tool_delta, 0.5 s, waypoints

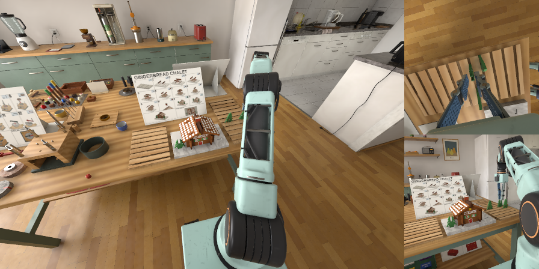R 274 493 704, 0 100 0, 29 0 -96, 20. Base. Camera 1387, 0 72 70, 100 0 0

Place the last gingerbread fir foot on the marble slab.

R500499527500500500500
